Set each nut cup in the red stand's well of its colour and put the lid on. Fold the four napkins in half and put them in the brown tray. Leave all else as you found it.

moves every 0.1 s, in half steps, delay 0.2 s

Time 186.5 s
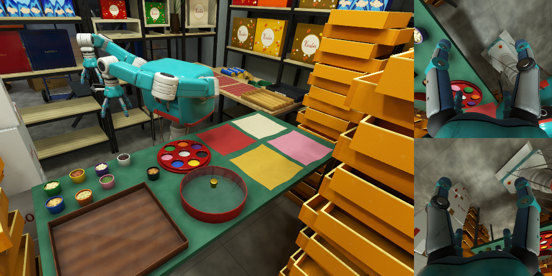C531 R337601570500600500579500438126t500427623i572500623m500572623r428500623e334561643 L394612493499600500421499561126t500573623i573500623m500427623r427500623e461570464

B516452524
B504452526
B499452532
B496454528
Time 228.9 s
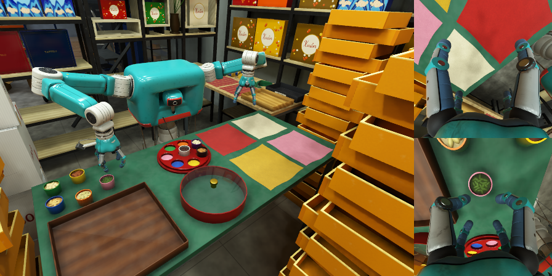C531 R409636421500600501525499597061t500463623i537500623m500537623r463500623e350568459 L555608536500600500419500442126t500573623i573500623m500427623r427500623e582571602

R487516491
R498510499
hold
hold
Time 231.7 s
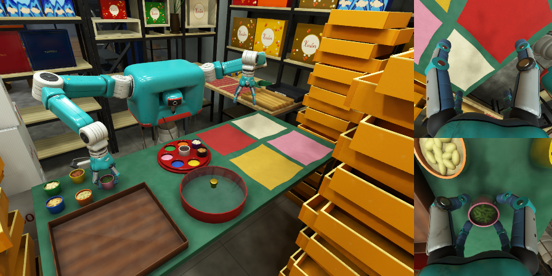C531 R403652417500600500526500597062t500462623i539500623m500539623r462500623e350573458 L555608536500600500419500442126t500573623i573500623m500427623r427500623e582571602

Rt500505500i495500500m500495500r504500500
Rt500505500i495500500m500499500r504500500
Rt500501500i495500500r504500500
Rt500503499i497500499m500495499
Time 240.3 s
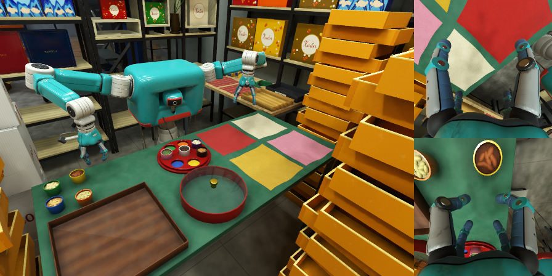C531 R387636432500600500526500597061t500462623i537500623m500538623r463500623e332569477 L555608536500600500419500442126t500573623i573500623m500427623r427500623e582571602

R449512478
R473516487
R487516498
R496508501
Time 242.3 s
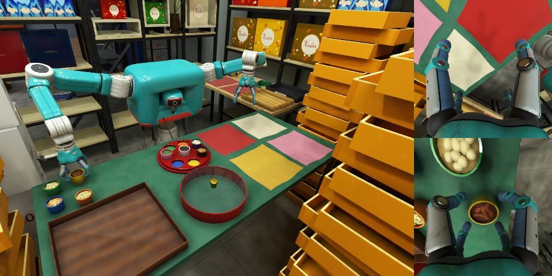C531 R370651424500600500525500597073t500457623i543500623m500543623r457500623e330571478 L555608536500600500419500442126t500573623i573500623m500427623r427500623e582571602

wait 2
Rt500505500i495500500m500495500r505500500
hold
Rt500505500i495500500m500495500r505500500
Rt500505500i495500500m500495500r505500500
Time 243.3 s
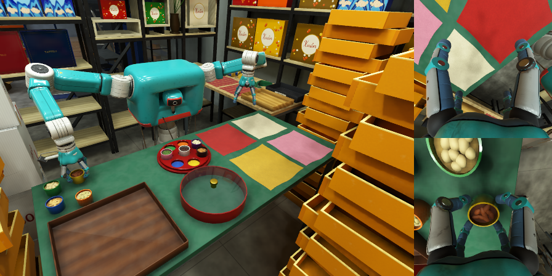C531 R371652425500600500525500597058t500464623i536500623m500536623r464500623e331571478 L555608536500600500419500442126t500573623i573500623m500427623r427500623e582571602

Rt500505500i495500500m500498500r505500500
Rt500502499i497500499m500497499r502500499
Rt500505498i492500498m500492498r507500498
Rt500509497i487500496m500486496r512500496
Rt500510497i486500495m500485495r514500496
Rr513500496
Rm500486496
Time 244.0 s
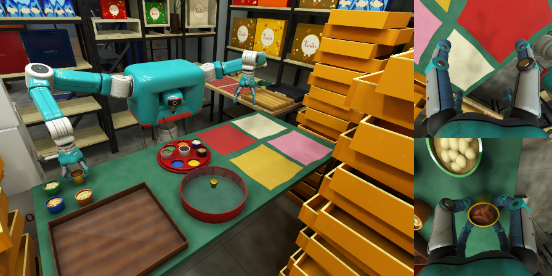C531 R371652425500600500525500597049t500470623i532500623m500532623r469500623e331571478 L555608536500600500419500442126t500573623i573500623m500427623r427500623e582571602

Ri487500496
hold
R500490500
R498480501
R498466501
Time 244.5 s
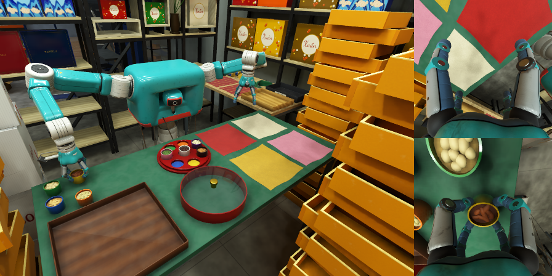C531 R371652425500600500525500597048t500470623i531500623m500532623r469500623e331571478 L555608536500600500419500442126t500573623i573500623m500427623r427500623e582571602

R501452502
R505440503
R514432504500498500500
R534444509
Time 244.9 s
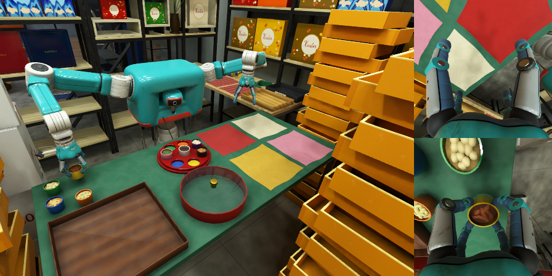C531 R371644425500600500525500597048t500470623i531500623m500532623r469500623e330570480 L555608536500600500419500442126t500573623i573500623m500427623r427500623e582571602

R557468516501494502500
R573488520501492502500
R577496519500492500500
R577496521500492500500
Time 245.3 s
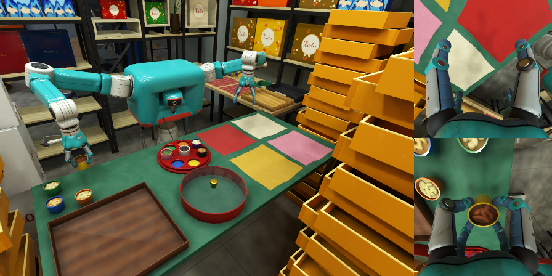C531 R380635427500600500522500597048t500470623i531500623m500532623r469500623e330569479 L555608536500600500419500442126t500573623i573500623m500427623r427500623e582571602

R575496521500492500500
R575498519500494500500
R575498519499494498500
R575496521499492498500e547490461
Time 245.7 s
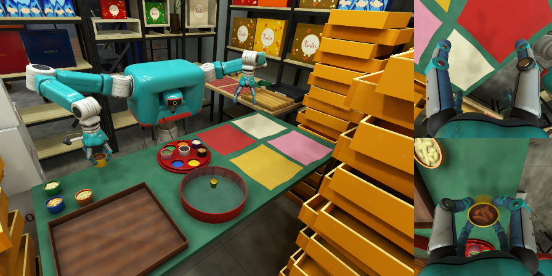C531 R397635431499600500517500599048t500470623i531500623m500532623r469500623e337569471 L555608536500600500419500442126t500573623i573500623m500427623r427500623e582571602

R577496521500492500500
R577496519500492500500
R575498519502492499500
R573498520500492500500
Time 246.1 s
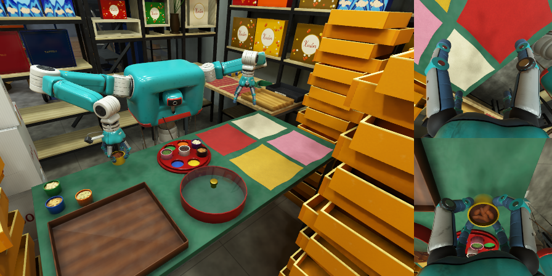C531 R414635435500600500511500599048t500470623i531500623m500532623r469500623e347567462 L555608536500600500419500442126t500573623i573500623m500427623r427500623e582571602

R575496521500494500500
R577496521500494500500
R577496519500492500500e571490472
R577496519499492498500e570492477
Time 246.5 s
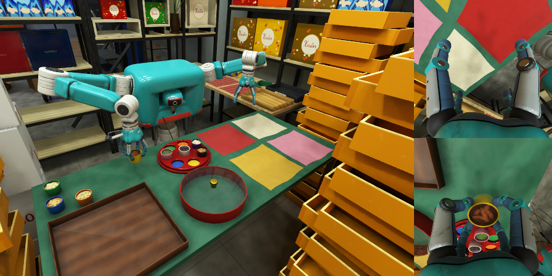C531 R431635439500600500506500600048t500470623i531500623m500532623r469500623e360566454 L555608536500600500419500442126t500573623i573500623m500427623r427500623e582571602

R575496519499492498500e571494481
R575498519500492500500
R575496519500492500500
R577496521500492500500
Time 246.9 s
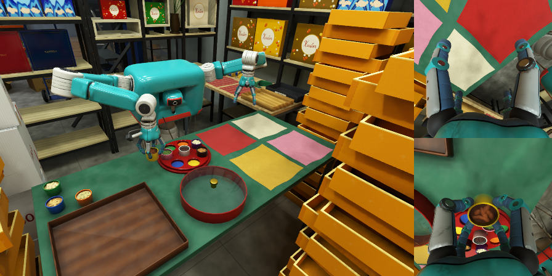C531 R447635443500600500500500600048t500470623i531500623m500532623r469500623e375565449 L555608536500600500419500442126t500573623i573500623m500427623r427500623e582571602

R577496521498492499500
R577496519498492499500
R577496519500494500500
R577496521500494500500
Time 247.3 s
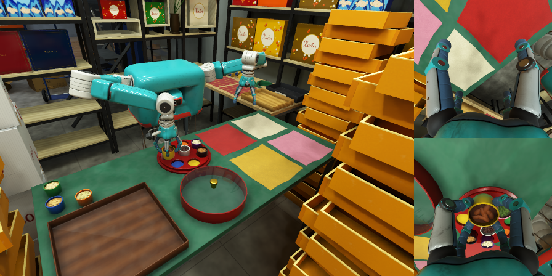C531 R464635447500600500494500600048t500470623i531500623m500532623r469500623e392565446 L555608536500600500419500442126t500573623i573500623m500427623r427500623e582571602

R577496521499492498500
R572500518499492498500
R566504518500494500500
R550514514500496500500
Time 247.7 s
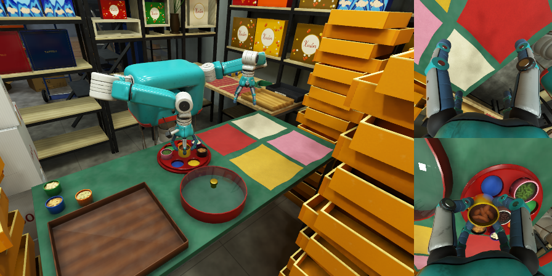C531 R481635451500600500489500599048t500470623i531500623m500532623r469500623e409567447 L555608536500600500419500442126t500573623i573500623m500427623r427500623e582571602

R525526507e527510506
R505530503
R501522502
R499512502
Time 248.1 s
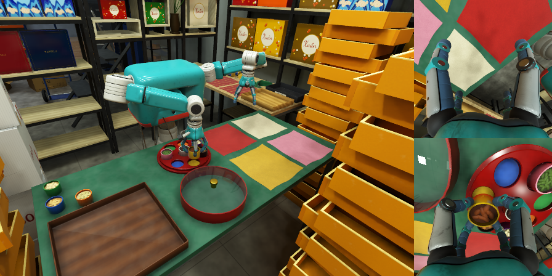C531 R490640453500600501486499599048t500470623i531500623m500532623r469500623e420570450 L555608536500600500419500442126t500573623i573500623m500427623r427500623e582571602

R498502501
hold
hold
hold
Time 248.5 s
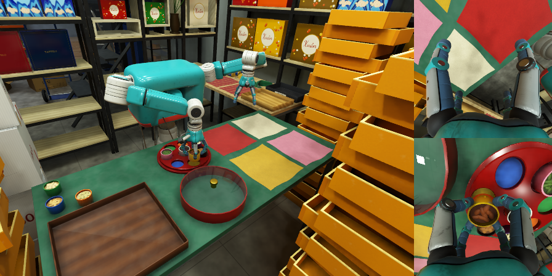C531 R490643453500600500486500599048t500470623i531500623m500532623r469500623e420571450 L555608536500600500419500442126t500573623i573500623m500427623r427500623e582571602

R498504501
R496510499
R496514501
R498516501
R498518501
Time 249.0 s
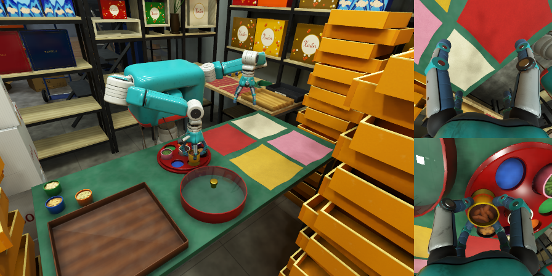C531 R490644453500600500486500599048t500470623i531500623m500532623r469500623e420572449 L555608536500600500419500442126t500573623i573500623m500427623r427500623e582571602

R498516501
R501512502
R501508502
hold
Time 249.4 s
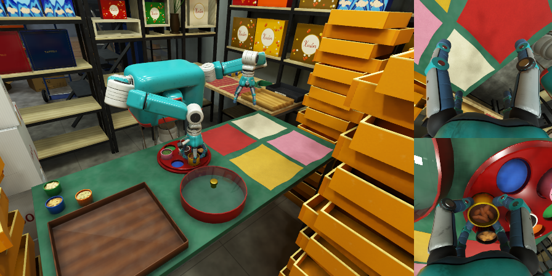C531 R490649453500600500486500599048t500470623i531500623m500532623r469500623e420574449 L555608536500600500419500442126t500573623i573500623m500427623r427500623e582571602

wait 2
Rt500505498i493500498m499493498r507500498
Rt500501500i499500500m500499500r501500500
Rt500498500i501500500m500501500r498500500
Rt500497500i502500500m500502500r497500500
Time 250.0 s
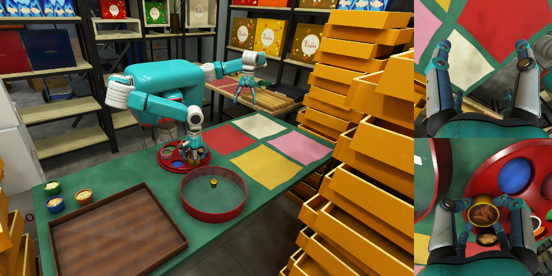C531 R490650453500600500486500599049t500469623i532500623m500532623r469500623e421575449 L555608536500600500419500442126t500573623i573500623m500427623r427500623e582571602

Rt500496500i503500500m500504500r496500500
Rt500495500i505500500m500505500r496500500
Ri504500500m500503500
hold
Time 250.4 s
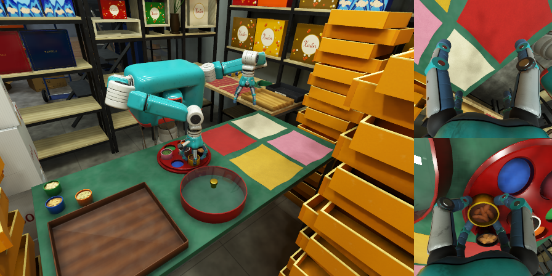C531 R490650453500600500486500599056t500466623i534500623m500536623r465500623e421575449 L555608536500600500419500442126t500573623i573500623m500427623r427500623e582571602

hold
Rr499500500
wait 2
R499482502
R498464501
R493442498
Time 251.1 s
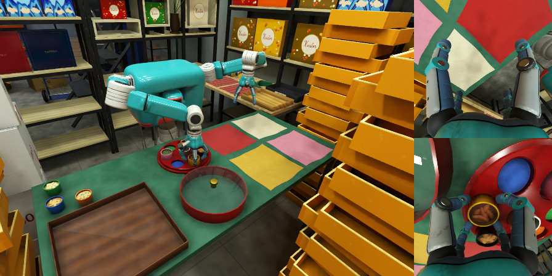C531 R490650453500600500486500599061t500463623i538500623m500537623r463500623e421575449 L555608536500600500419500442126t500573623i573500623m500427623r427500623e582571602

R486432494
R463446480500502500500
R438470467500504500500
R423488459500506500500
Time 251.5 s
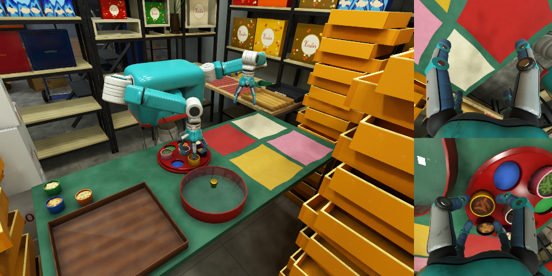C531 R488640452500600500486500599061t500463623i538500623m500537623r463500623e418570449 L555608536500600500419500442126t500573623i573500623m500427623r427500623e582571602

R420494457500508500500
R420496457500508500500
R420498457500506500500
R420498457500506500500
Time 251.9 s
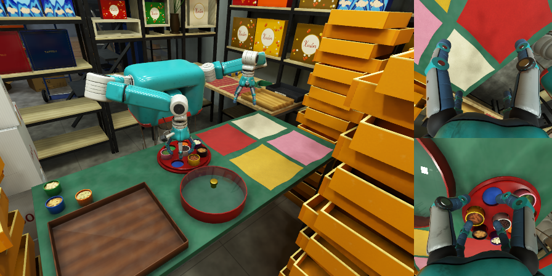C531 R474636444500600500491500600061t500463623i538500623m500537623r463500623e403567446 L555608536500600500419500442126t500573623i573500623m500427623r427500623e582571602

R422498457501506502500
R422496457501508502500e433498508
R422498457500508500500e436496511
R423498459500506500500
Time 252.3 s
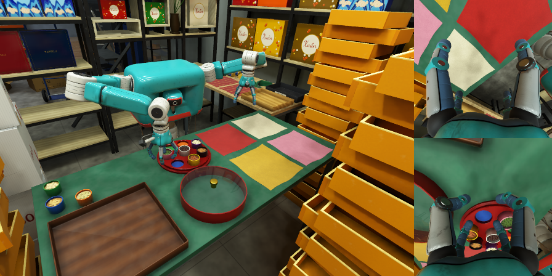C531 R456636434500600500495500600061t500463623i538500623m500537623r463500623e386568446 L555608536500600500419500442126t500573623i573500623m500427623r427500623e582571602

R422496457500506500500
R422496457500508500500
R422498457500508500500
R422498457500506500500
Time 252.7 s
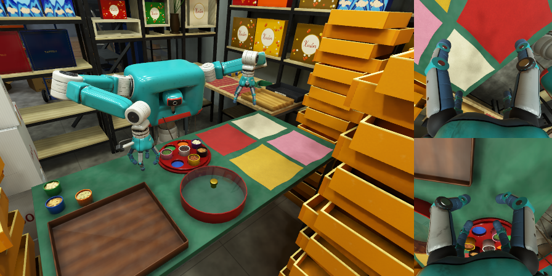C531 R440636424500600500500500600061t500463623i538500623m500537623r463500623e373568449 L555608536500600500419500442126t500573623i573500623m500427623r427500623e582571602

R422498455500506500500
R422496457498508501500
R422498455498508501500
R424496456500506500500
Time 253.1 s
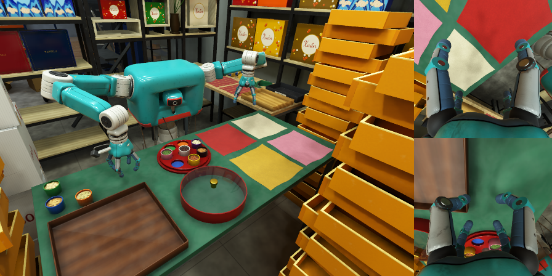C531 R423636415500600501506499600061t500463623i538500623m500537623r463500623e362569452 L555608536500600500419500442126t500573623i573500623m500427623r427500623e582571602

R422498457500506500500
R422496457500508500500e481498512
R425498458500506500500
R437504465498506501500
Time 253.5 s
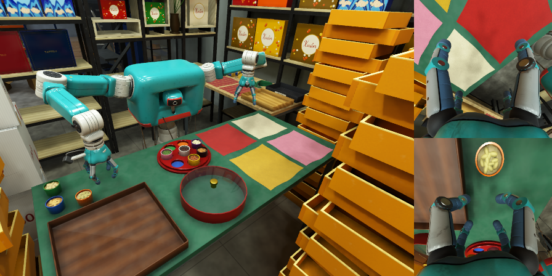C531 R406636405500600500511500599061t500463623i538500623m500537623r463500623e355570455 L555608536500600500419500442126t500573623i573500623m500427623r427500623e582571602

R450514473
R472516483
R488516493
R498510501
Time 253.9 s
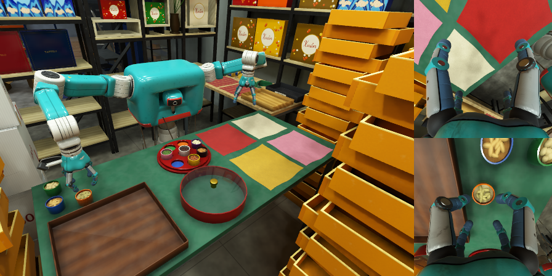C531 R392638397500600500515500599061t500463623i538500623m500537623r463500623e352571457 L555608536500600500419500442126t500573623i573500623m500427623r427500623e582571602

hold
hold
hold
R500502500t500494500i506500500m500506500r494500500
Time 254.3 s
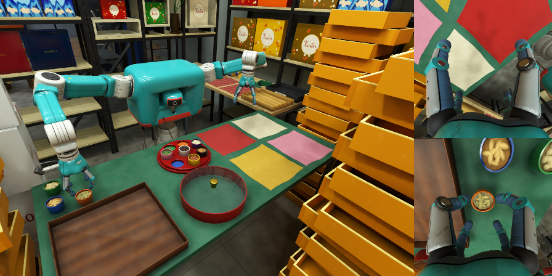C531 R390640396500600500515500599061t500463623i538500623m500537623r463500623e353572456 L555608536500600500419500442126t500573623i573500623m500427623r427500623e582571602

R498506501
R498514501t500495500
R498518501
R498522501
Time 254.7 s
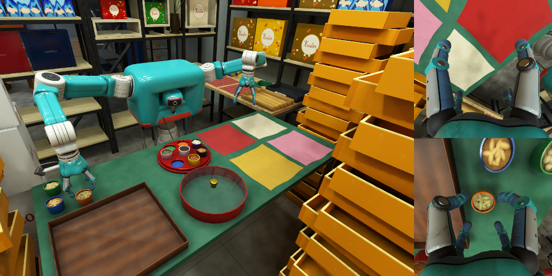C531 R390641396500600500515500599070t500458623i542500623m500542623r458500623e353572456 L555608536500600500419500442126t500573623i573500623m500427623r427500623e582571602

R498524501
R499524502
R499524502
R500520500
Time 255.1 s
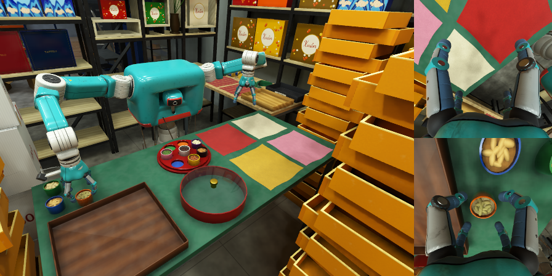C531 R390647396500600500515500599073t500457623i543500623m500543623r457500623e353574455 L555608536500600500419500442126t500573623i573500623m500427623r427500623e582571602

R500516500
R499510502
R499506502
hold
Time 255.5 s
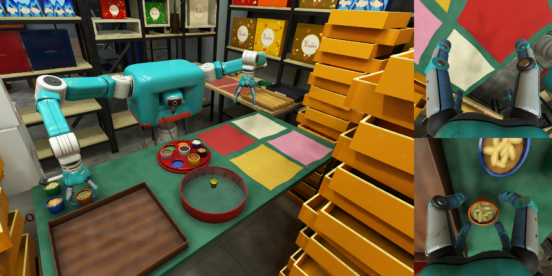C531 R390652396500600500515500599073t500457623i543500623m500543623r457500623e354575455 L555608536500600500419500442126t500573623i573500623m500427623r427500623e582571602

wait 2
Rt500505500i495500500m500495500r505500500
hold
Rt500505500i495500500m500495500r505500500
Rt500505500i495500500m500495500r505500500
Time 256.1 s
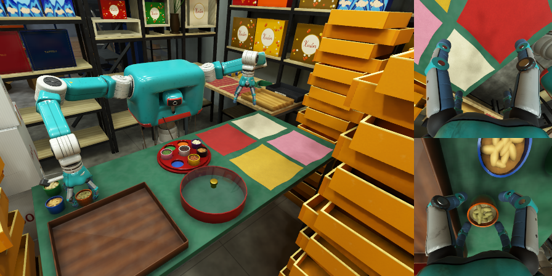C531 R390652396500600500515500599071t500457623i543500623m500542623r458500623e354576455 L555608536500600500419500442126t500573623i573500623m500427623r427500623e582571602

Rt500505500i495500500m500495500r505500500
Rt500505500i495500500m500495500r505500500
Rt500505500i495500500m500495500r505500500
Rt500505500i495500500m500495500r505500500
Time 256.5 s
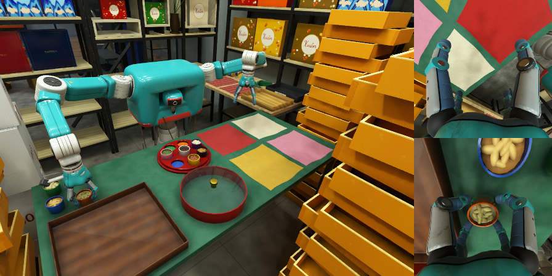C531 R390652396500600500515500599058t500464623i536500623m500536623r464500623e354576455 L555608536500600500419500442126t500573623i573500623m500427623r427500623e582571602

Rt500505500i495500500m500499500r499500500
Rt500500499i495500500r499500500
Rt500503499i496500499m500494499r505500499
Rt500507498i492500497m500488497r511500498
Rt500511497i487500495m500484495r516500496
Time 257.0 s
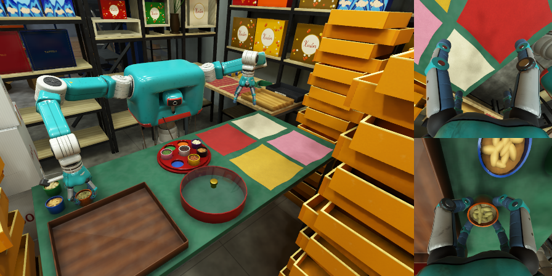C531 R390652396500600500515500599050t500469623i531500623m500533623r467500623e354576455 L555608536500600500419500442126t500573623i573500623m500427623r427500623e582571602

Rr514500496
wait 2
R498486501
R498472501
R500454500
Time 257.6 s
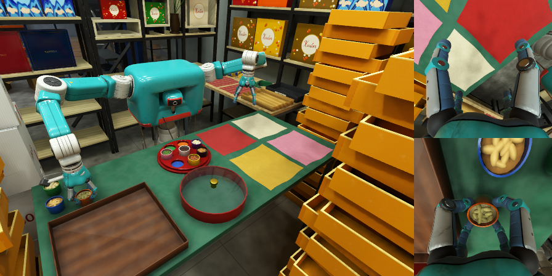C531 R390652396500600500515500599048t500470623i530500623m500532623r468500623e354576455 L555608536500600500419500442126t500573623i573500623m500427623r427500623e582571602

R501442504
R507434510
R517436522500498500500
R533456540500496500500
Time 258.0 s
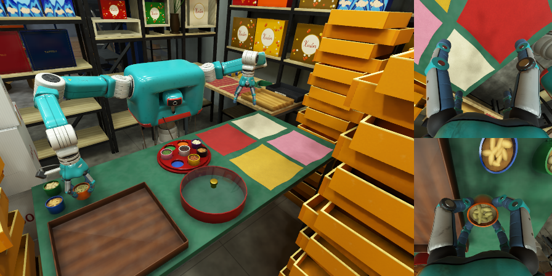C531 R390642396500600500515500599048t500470623i530500623m500532623r468500623e353573456 L555608536500600500419500442126t500573623i573500623m500427623r427500623e582571602

R546480557502494499500
R553494564502492499500
R553498565500492500500e499488504
R553498565500492500500
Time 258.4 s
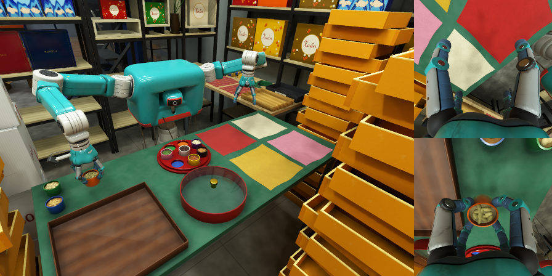C531 R398635406500600500512500599048t500470623i530500623m500532623r468500623e350570458 L555608536500600500419500442126t500573623i573500623m500427623r427500623e582571602

R553496565500494500500
R553498564502494499500
R553496564502492499500
R553496564500492500500
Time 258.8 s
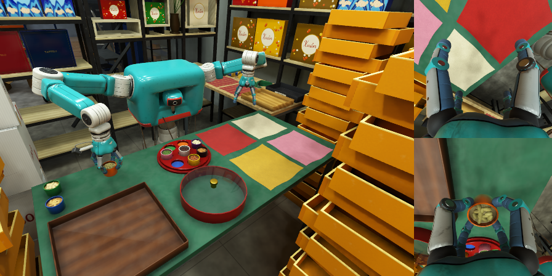C531 R410635419500600500507500600048t500470623i530500623m500532623r468500623e351568459 L555608536500600500419500442126t500573623i573500623m500427623r427500623e582571602

R553496564500492500500
R553498565500492500500e529490487
R553498564500492500500
R552496562502492499500
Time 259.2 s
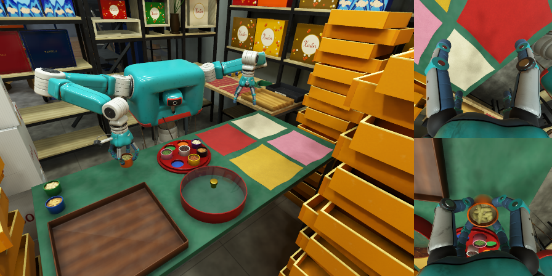C531 R422635433500600500500500600048t500470623i530500623m500532623r468500623e354568457 L555608536500600500419500442126t500573623i573500623m500427623r427500623e582571602

R552496562502494499500
R553498564500494500500
R553496564500492500500
R551496564500492500500
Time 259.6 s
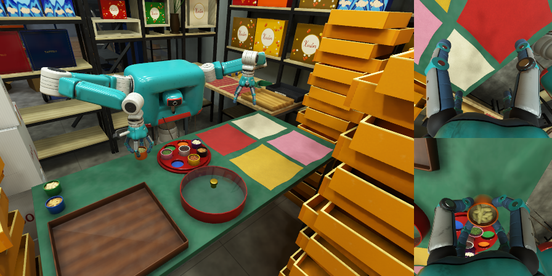C531 R434635446500600500495500600048t500470623i530500623m500532623r468500623e362566453 L555608536500600500419500442126t500573623i573500623m500427623r427500623e582572602

R550498562500492500500e562488485
R552498562500492500500e567484488
R553496564500492500500
R553496564500492500500
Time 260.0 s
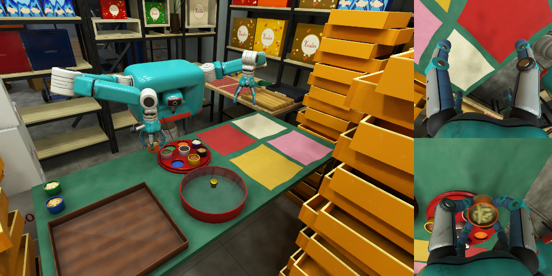C531 R446635460499600500489500599048t500470623i530500623m500532623r468500623e375564449 L555608536500600500419500442126t500573623i573500623m500427623r427500623e582571602

R552496562500494500500
R552498562500494500500
R553498564500492500500
R553498564501492498500
